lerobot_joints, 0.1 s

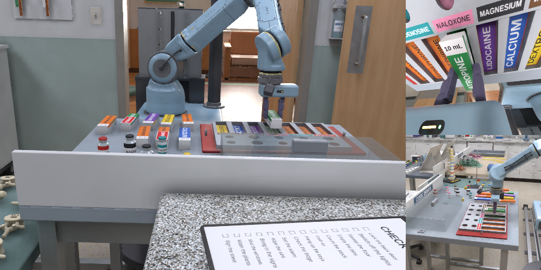R joints -81 45 -59 108 -115 -65 16, 420 326 920, 1 1 -100, 4 -100 -1, 29. Torso joints 488. Base. Camera 1495 142 1189, -95 0 -30, -1 100 3
{"j1.pos": -81.4, "j2.pos": 44.7, "j3.pos": -58.6, "j4.pos": 107.7, "j5.pos": -115.4, "j6.pos": -64.6, "j7.pos": 16.3, "grip.pos": 41, "t1.pos": 487.5, "forward.pos": 0.0, "left.pos": 0.0, "turn_left.pos": 0.0}

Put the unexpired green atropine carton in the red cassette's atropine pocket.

{"j1.pos": -81.3, "j2.pos": 44.9, "j3.pos": -58.3, "j4.pos": 107.7, "j5.pos": -115.2, "j6.pos": -64.3, "j7.pos": 16.1, "grip.pos": 39, "t1.pos": 487.5, "forward.pos": 0.0, "left.pos": -0.2, "turn_left.pos": 0.0}
